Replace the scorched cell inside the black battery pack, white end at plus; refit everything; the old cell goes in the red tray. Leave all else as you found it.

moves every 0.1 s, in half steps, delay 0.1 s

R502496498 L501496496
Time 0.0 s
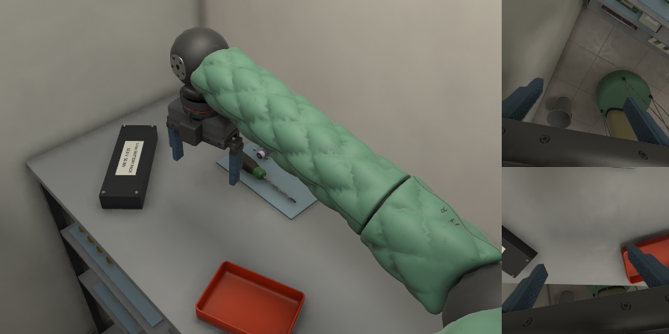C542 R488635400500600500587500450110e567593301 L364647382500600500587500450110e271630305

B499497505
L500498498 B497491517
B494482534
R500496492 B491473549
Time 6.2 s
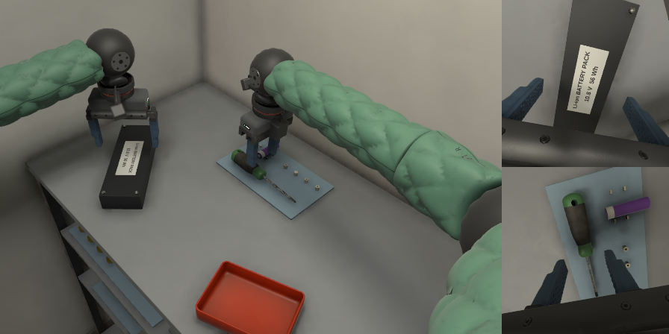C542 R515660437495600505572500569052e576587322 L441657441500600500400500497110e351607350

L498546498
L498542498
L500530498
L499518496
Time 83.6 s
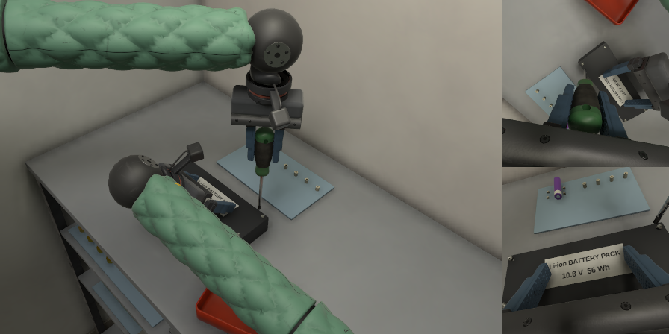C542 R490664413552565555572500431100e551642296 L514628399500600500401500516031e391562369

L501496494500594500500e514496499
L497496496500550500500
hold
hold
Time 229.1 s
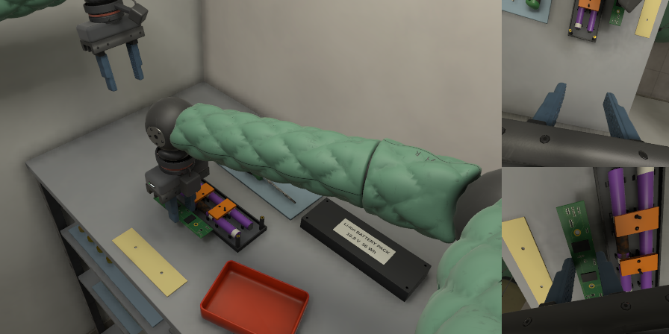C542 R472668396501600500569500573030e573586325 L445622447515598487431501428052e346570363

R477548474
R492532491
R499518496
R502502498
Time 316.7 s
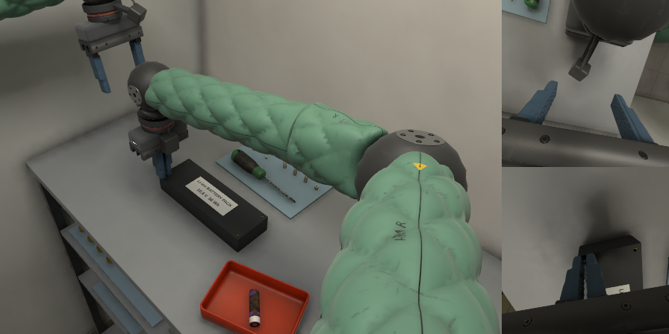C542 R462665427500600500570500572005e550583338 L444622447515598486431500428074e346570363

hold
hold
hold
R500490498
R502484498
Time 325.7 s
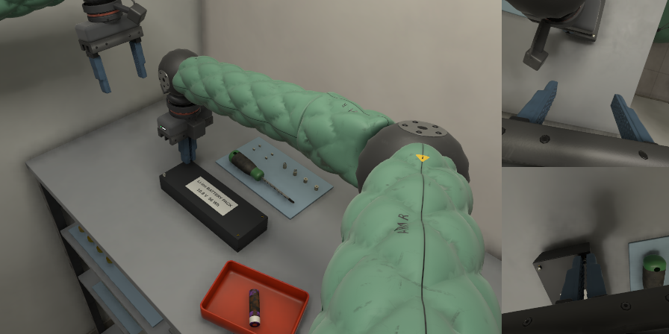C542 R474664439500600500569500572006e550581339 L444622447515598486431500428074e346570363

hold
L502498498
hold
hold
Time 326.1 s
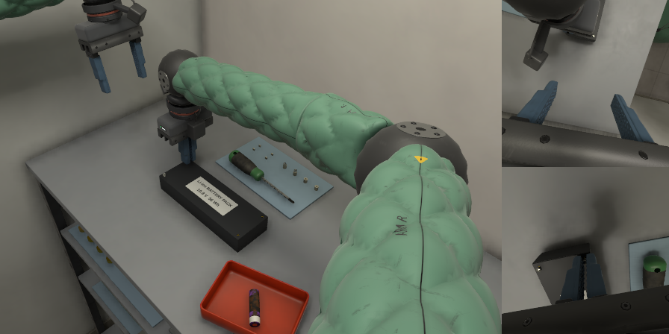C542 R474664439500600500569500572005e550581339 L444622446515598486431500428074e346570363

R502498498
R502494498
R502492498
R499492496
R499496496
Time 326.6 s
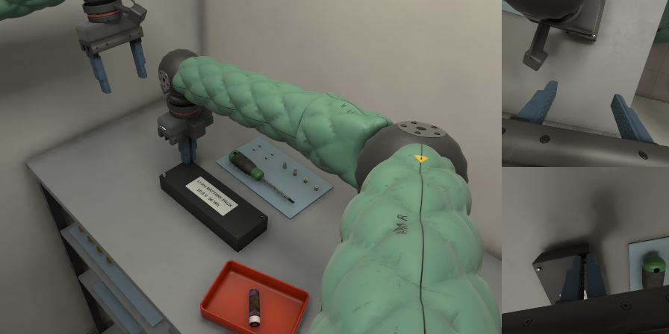C542 R474664439500600500569500572005e550581339 L444622447515598486431500428074e346570363

R499500496
R501504496
R502504498
hold
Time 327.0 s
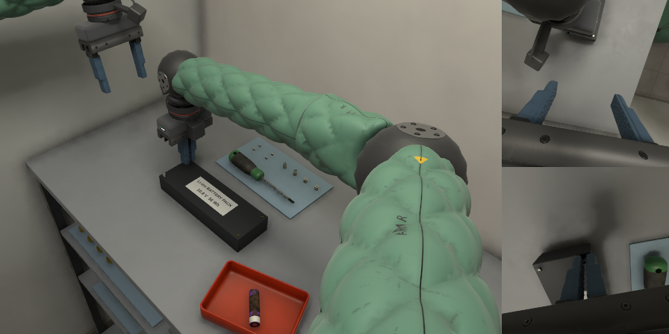C542 R474665439500600500569500572006e550581339 L444622447515598486431500428074e346570363

hold
hold
R502496498500500500510
R502496498500500500509
hold
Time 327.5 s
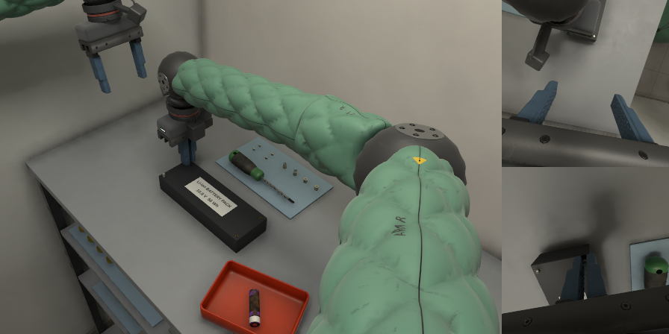C542 R474665439500600500569500572005e550582339 L444622447515598486431500428074e346570363

hold
hold
R501492496
R502484498
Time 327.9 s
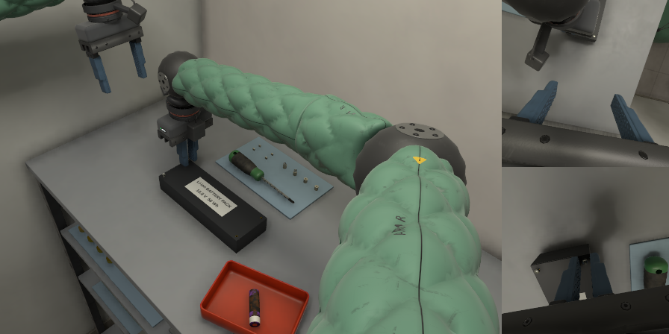C542 R474665439500600500569500572014e550582339 L444622447515598486431500428074e346570363

R506474497
R514468497
R538470499
R567476499e519492494
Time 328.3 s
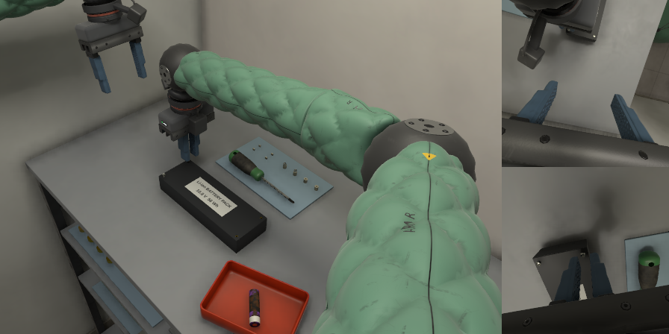C542 R476660439500600500569499572014e552580339 L444622447515598486431500428074e346570363

R599488497e536494485
R620492498e543498480
R628498498e542504476
R628498500e538502476
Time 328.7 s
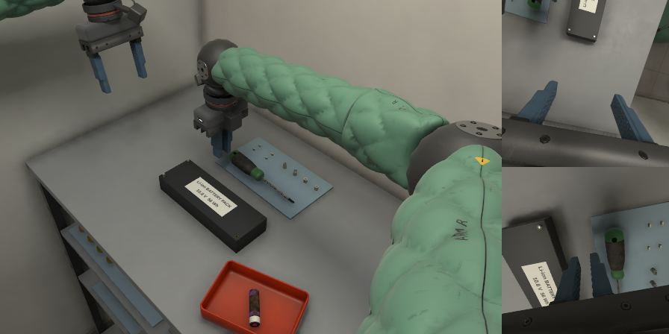C542 R496658439500600500569500572014e563577334 L444622447515598486431500428074e346570363

R624500499e533502480
R624504499
R614516499
R595526498
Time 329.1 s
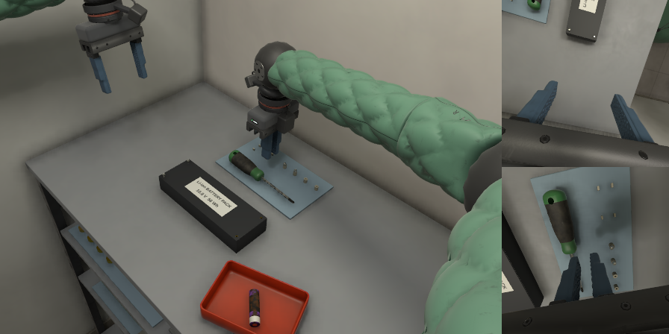C542 R522660440500600500569500572014e575576327 L444622447515598486431500428074e346570363

R571526499
R543516500
R518506499
R506500497
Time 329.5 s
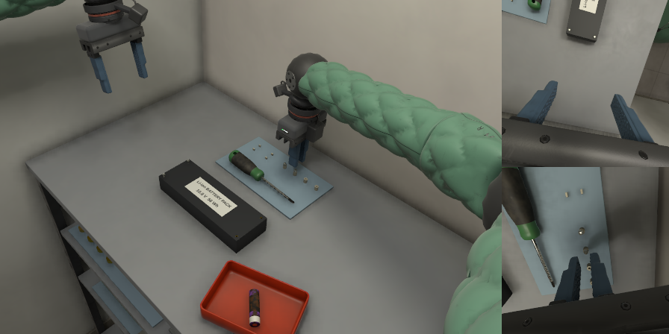C542 R535665440500600500569500572014e579578323 L444622447515598486431500428074e346570363

hold
hold
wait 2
R496496499
R494496499
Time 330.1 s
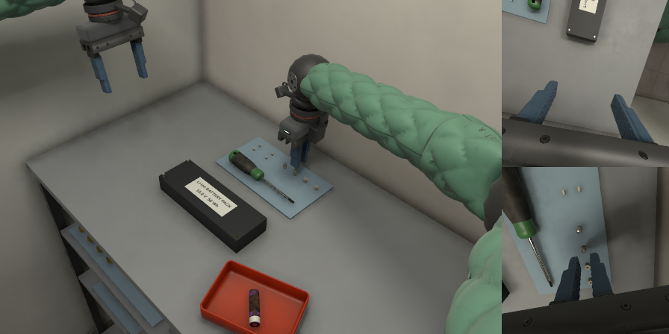C542 R536665440500600500569500572014e580579323 L444622447515598486431500428074e346570363

hold
hold
hold
R500504498
R498512498e467510520
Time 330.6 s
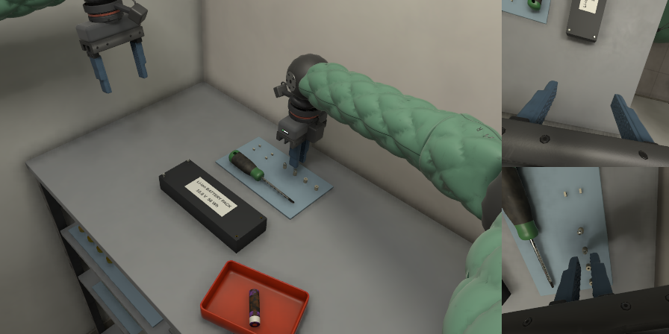C542 R535665440500600500569500572014e579579323 L444622447515598486431500428074e346570363

R496522499
R496524501500502500500
R498522498
R498512498
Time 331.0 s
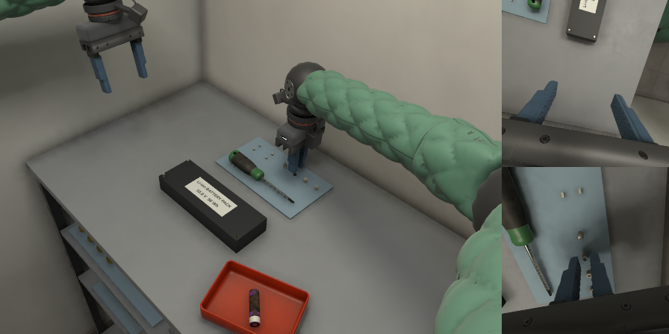C542 R535670440500600500570500572014e578580324 L444622447515598486431500428074e346570363

hold
hold
R499494496500500500485
hold
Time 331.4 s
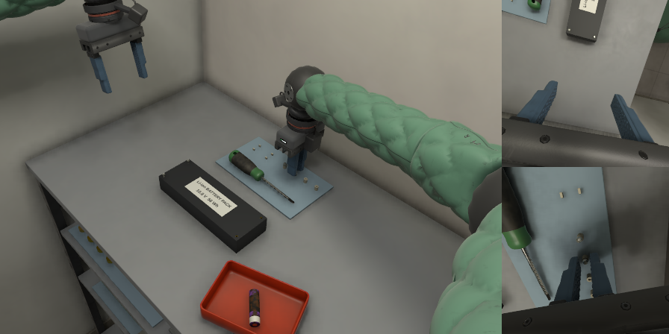C542 R535671440500600500570500572014e577581324 L444622447515598486431500428074e346570363

hold
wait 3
R498492498
R498484498
R500470498
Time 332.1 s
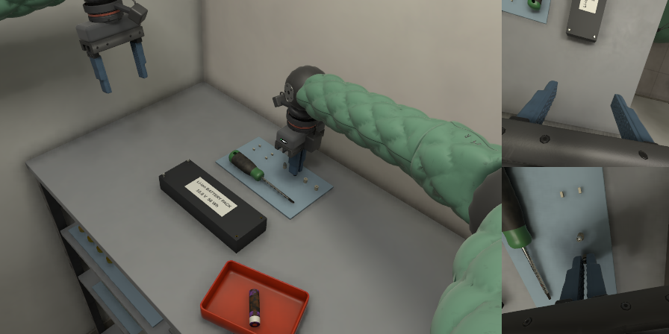C542 R535671440500600500570500572005e577581324 L444622447515598486431500428074e346570363

R497460493
R488452478
R480450457
R464456429e527488483
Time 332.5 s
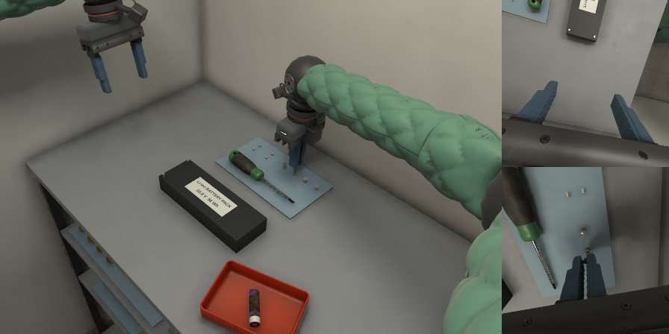C542 R534664439500600500570500572005e580578323 L444622447515598486431500428074e346570363

R451466405e536492473
R445480390e535500469
R442494387e529508470
R442502387498502500500
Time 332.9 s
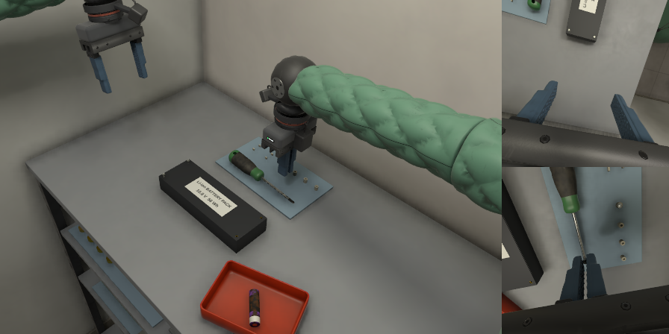C542 R525658422500600501570499572005e591575315 L444622446515598486431500428074e346570363

R448504400
R461502426
R472502450
R485500476
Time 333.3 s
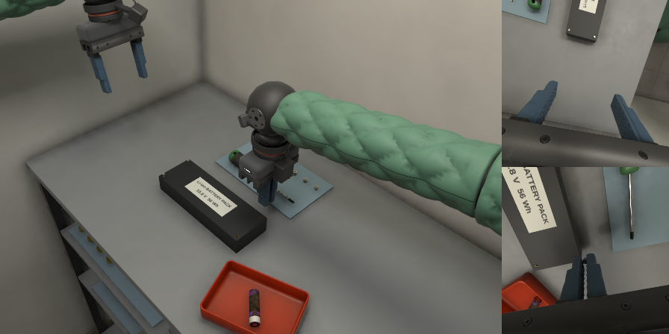C542 R516658402500600501570499571005e598576308 L444622446515598486431500428074e346570363

hold
hold
hold
R500502498
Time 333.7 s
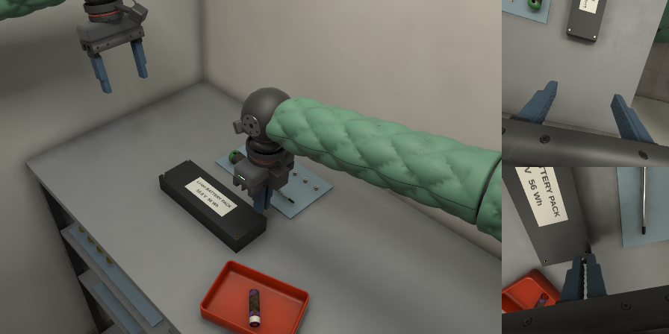C542 R514659399500600500570500571005e598577307 L444622447515598486431500428074e346570363

R500506498
R499514496
R500518498
R500520498
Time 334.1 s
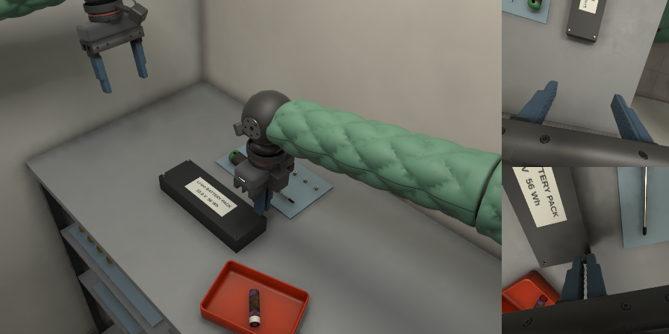C542 R514661399500600500570500571005e598578307 L444622446515598486431500428074e346570363

R500516498
R499510496
R499504496
hold
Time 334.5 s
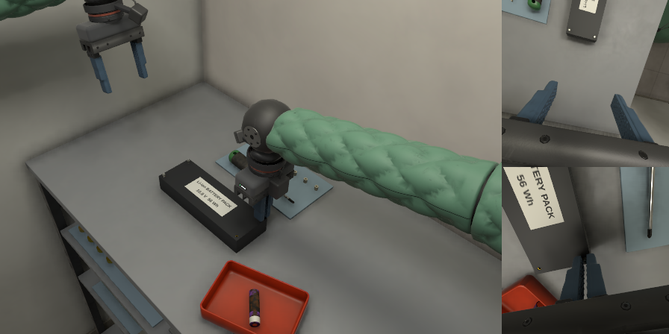C542 R515665399500600500570500571005e597579307 L444622447515598486431500428074e346570363

hold
R498496498500500500510
R498496498500500500509
hold
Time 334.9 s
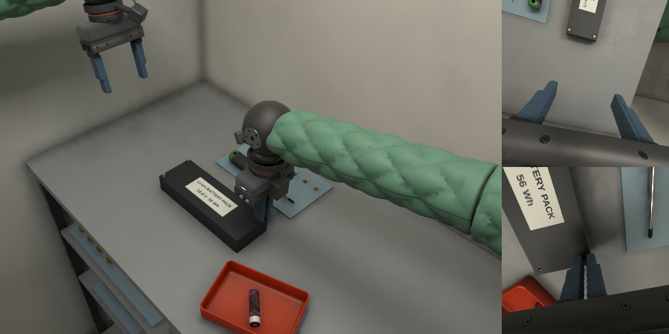C542 R515665399500600500570500571009e597580307 L444622447515598486431500428074e346570363

hold
hold
R498492498e487500515
R498486498e488494514
R500474502
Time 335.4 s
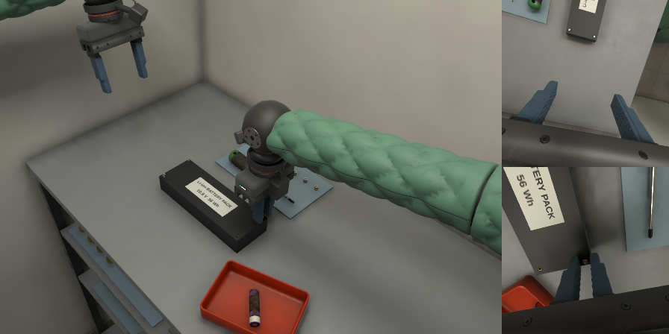C542 R515664399500600500570500571014e597578307 L444622447515598486431500428074e346570363

R502468512
R511470537
R520478563
R530488592
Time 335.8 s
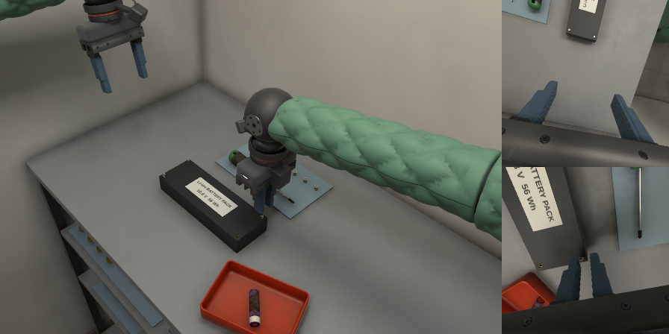C542 R516660402500600500570500571014e597576308 L444622446515598486431500428074e346570363

R534492612e435502563
R537498619e424504570
R536504615e417508569
R534514603e411516566
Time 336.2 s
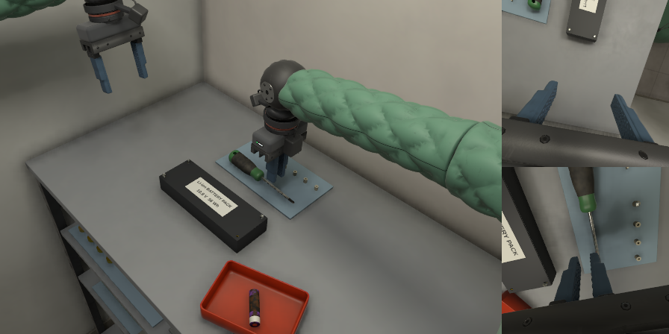C542 R523659424499600499570501571014e587576318 L444622447515598486431500428074e346570363

R530522592e406520563
R523524565
R514520540
R507508515
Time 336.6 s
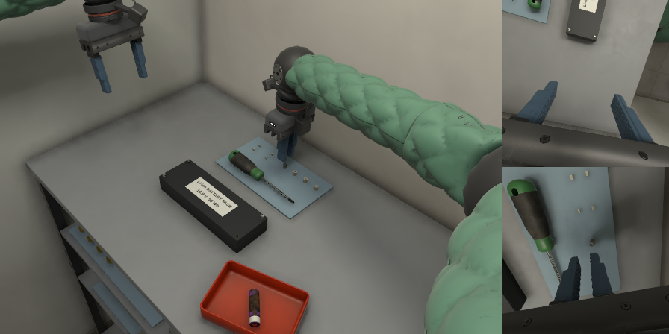C542 R529663443499600499570501571014e574578327 L444622447515598486431500428074e346570363

R501500504
hold
hold
R498500498507500497500
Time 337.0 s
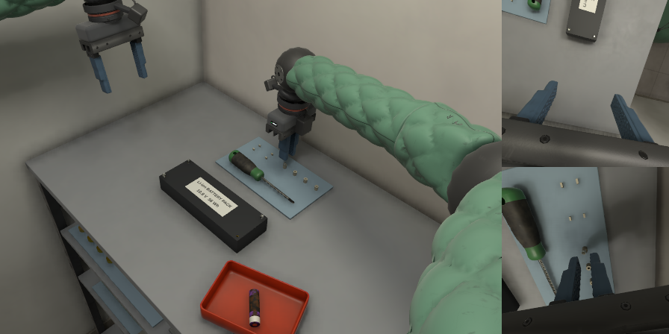C542 R530665446500600500570500571014e572578328 L444622446515598486431500428074e346570363

R498506498515500491500
R498512498524500485500
R496516499531500482500
R495518497533498483500
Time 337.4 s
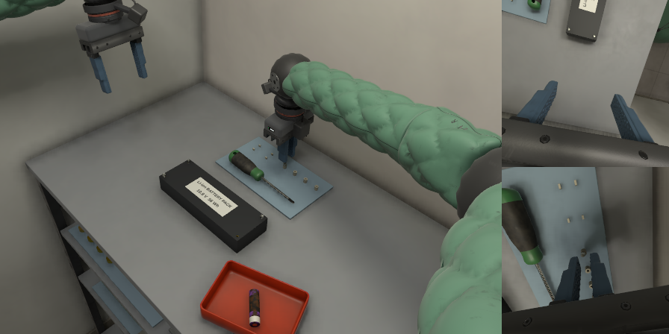C542 R529667446505599509570490571014e575578327 L444622447515598486431500428074e346570363

R497518496528498487500
R497514496517500493500
R498508498506500497485
R500504498e475506517
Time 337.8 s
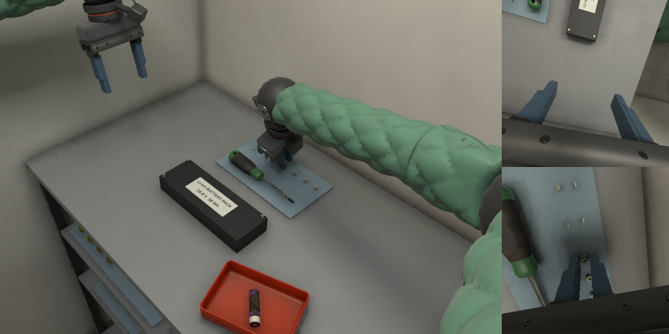C542 R529671446514595528568470567014e579580323 L444622446515598486431500428074e346570363

hold
hold
hold
hold
R500492498
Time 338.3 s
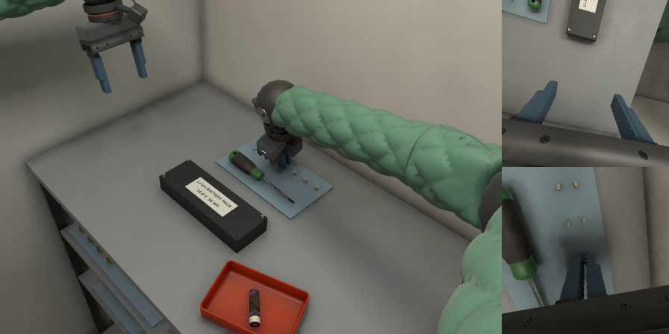C542 R529671446515595528568470567005e579579323 L444622447515598486431500428074e346570363

R499484496
R497470496
R497458493
R487448474
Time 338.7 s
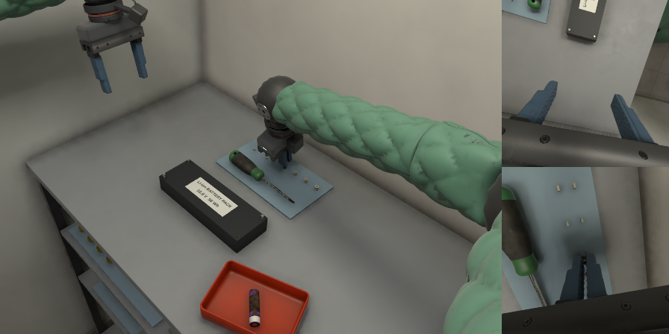C542 R529668446515595528568470567005e580578323 L444622447515598486431500428074e346570363

R477444452496500501500
R462456420491500504500e518490488
R452470397485500509500e521496484
R444484378480500512500e523504479
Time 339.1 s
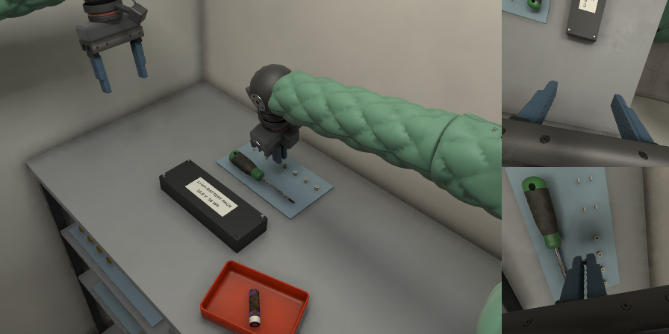C542 R523659434513596524568473568005e586574320 L444622446515598486431500428074e346570363

R439494373476500513500e517512481
R439500371474500513500e511518484
R439502373476500513500e511516484
R442504375480500510500
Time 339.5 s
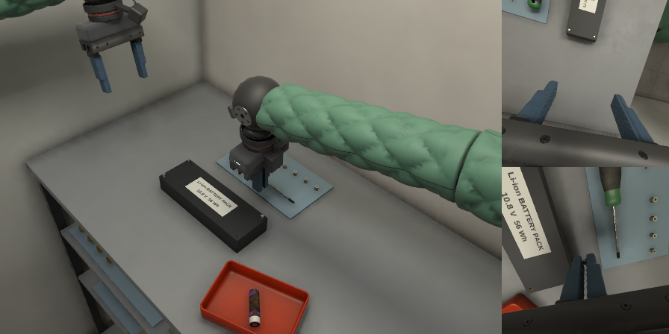C542 R512658409505599509570490571005e593574313 L444622446515598486431500428074e346570363

R448504388485500507500
R461502414491500504500
R473502444494500503500
R485502474
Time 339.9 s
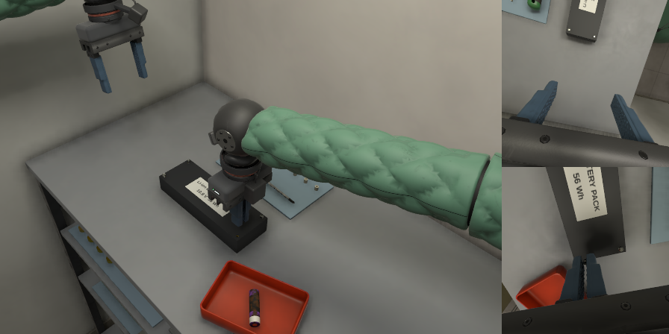C542 R503658389501600501570499572005e597576308 L444622446515598486431500428074e346570363

R494500491
hold
hold
R500502498
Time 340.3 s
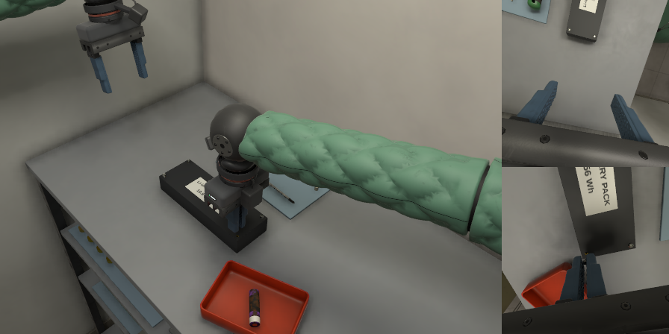C542 R502659387500600500570500572005e598577307 L444622447515598486431500428074e346570363

R500506498
R500514498
R500518498
R500520498
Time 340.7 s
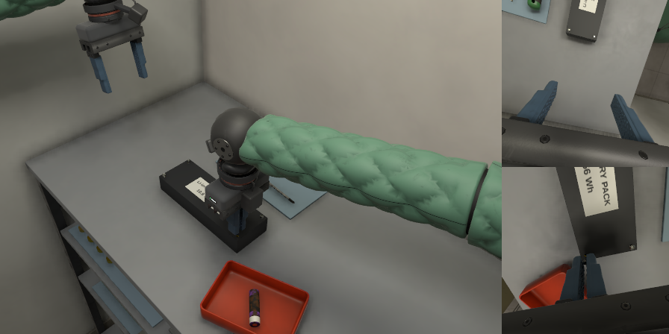C542 R503661387500600500570500571005e597578307 L444622446515598486431500428074e346570363

R500516498
R498510498
R498504498
R498500498
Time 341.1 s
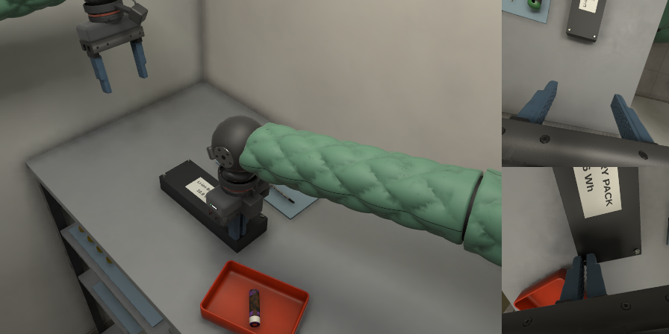C542 R503665387500600500570500571006e597580307 L444622447515598486431500428074e346570363

hold
hold
R498498498500500500510
R498498498500500500509
hold
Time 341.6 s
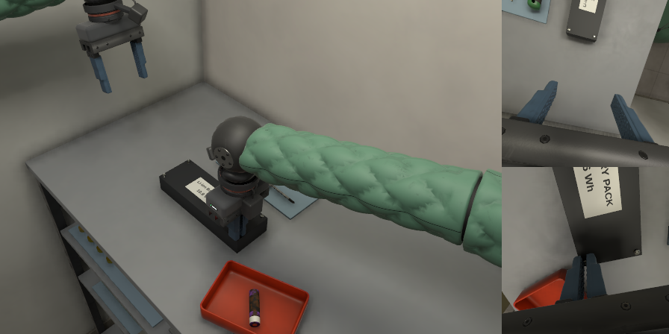C542 R503665387500600500570500571014e597580307 L444622447515598486431500428074e346570363

hold
R500494498
R500488498e492494512
R500478500
R499470506
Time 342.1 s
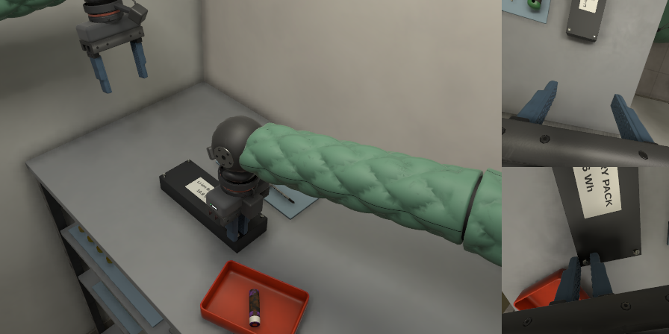C542 R503665387500600500570500571014e597579307 L444622447515598486431500428074e346570363

R503468524500502500537
R510474553
R520482582502502502500
R525490607505502503500e454502545
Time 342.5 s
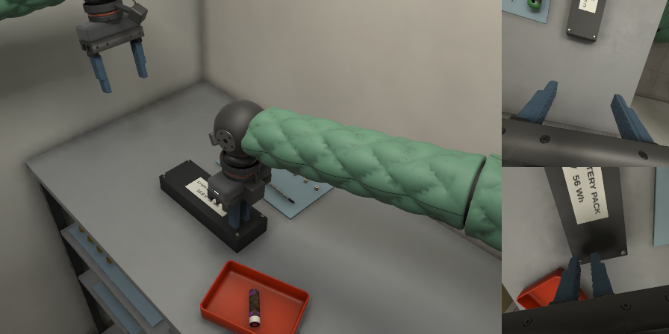C542 R504659393500600500570500571025e596577309 L444622446515598486431500428074e346570363

R527496619505502503500e446506549
R526498625505502503500e436506557
R526502617505504503500e433514554
R525504611507504503500e427514557
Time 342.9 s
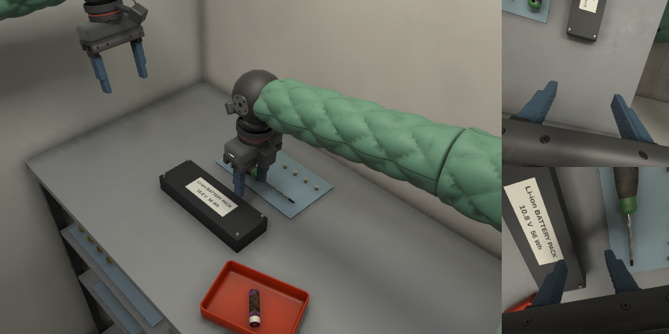C542 R509659416497600502571501570051e588576317 L444622447515598486431500428074e346570363

R519506590e430514550
R514506562
R508504531
R504500509
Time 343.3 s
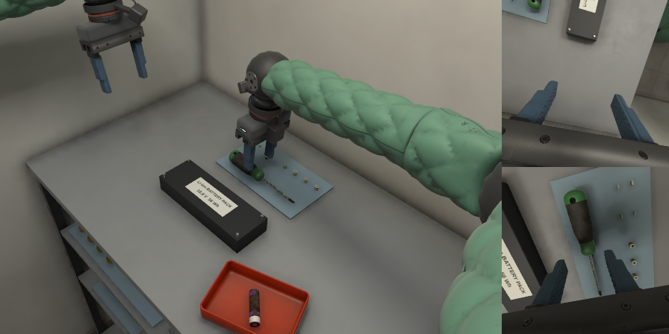C542 R513661436495600504573501569051e578577325 L444622447515598486431500428074e346570363

R500496500
R500496498
hold
hold
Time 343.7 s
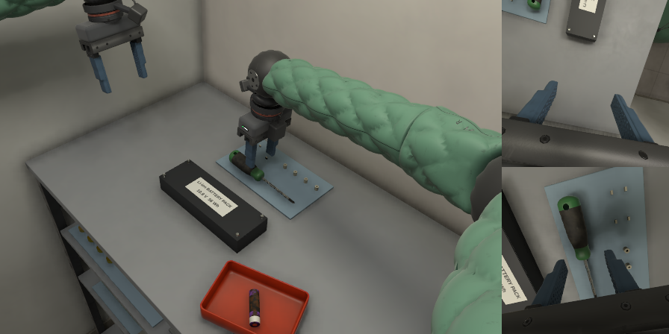C542 R514661437496600505573500569051e577578325 L444622446515598486431500428074e346570363

R497504496
R497512496500498500500
R495526495
R495536493500498500500
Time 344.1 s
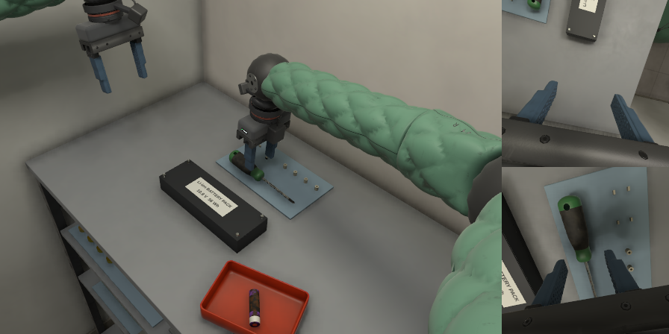C542 R514663437496600505572500569051e576578325 L444622447515598486431500428074e346570363

R495542493
R497538494
R497526496
R499514496
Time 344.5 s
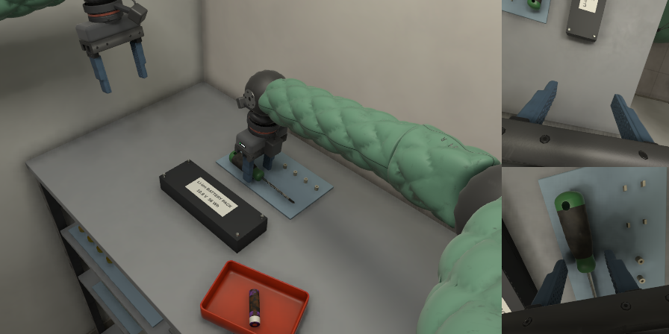C542 R513672437496600504572500570051e574583325 L444622447515598486431500428074e346570363

R500504498
hold
hold
R500496498500500500460
R500496498500500500460
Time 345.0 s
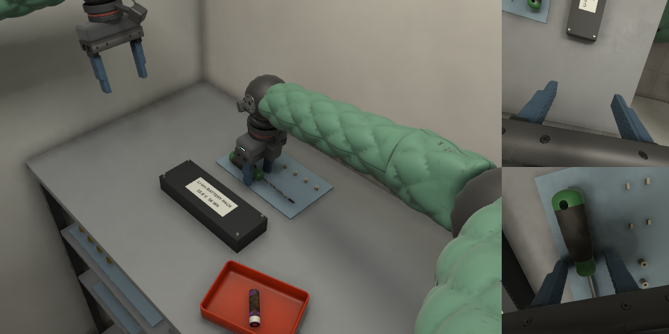C542 R513673437496600504572500570051e574584325 L444622447515598486431500428074e346570363

R498496498500500500460
R497496496502500500461
hold
hold
